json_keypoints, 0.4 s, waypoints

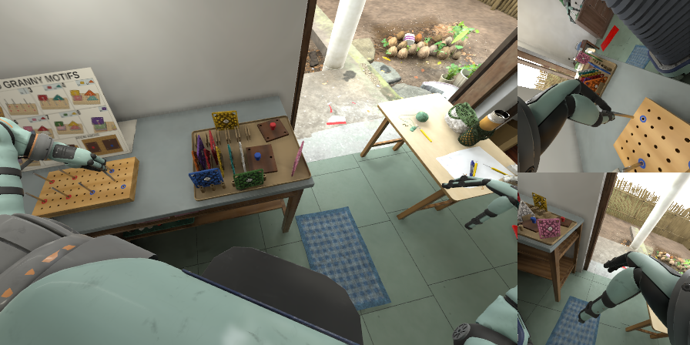R 421 -337 175, -15 40 -91, 94 34 0, 81, tips 13 -10 103, 18 89 104, 3 90 105. L 233 574 146, 19 8 -98, -39 92 0, 0, tips 13 -32 105, 14 -46 106, 5 -37 57. Base. Head 20 54. Camera 102 26 617, 48 20 -85, 34 -94 -3
{"right": {"points": [438.7, -385.3, 283.9, 373.8, -354.4, 175.4, 468.5, -320.4, 175.1], "thumb": [12.6, -10.3, 103.3], "index": [17.8, 89.0, 104.3], "middle": [3.4, 89.6, 105.3]}, "left": {"points": [210.9, 564.4, 263.3, 229.4, 583.4, 145.9, 237.3, 565.0, 145.8], "thumb": [12.9, -32.2, 104.6], "index": [13.7, -46.4, 105.7], "middle": [5.2, -36.5, 56.6]}, "base": [0.0, 0.0, 0.000], "head": [0.347, 0.941]}

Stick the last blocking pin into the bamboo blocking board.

{"right": {"points": [438.5, -385.3, 283.9, 373.7, -354.2, 175.4, 468.4, -320.2, 175.3]}, "left": {"points": [210.6, 564.5, 251.6, 229.1, 583.5, 134.2, 237.0, 565.1, 134.2], "thumb": [13.6, -38.4, 102.8], "index": [14.6, -40.5, 103.8], "middle": [5.2, -36.5, 56.4]}}
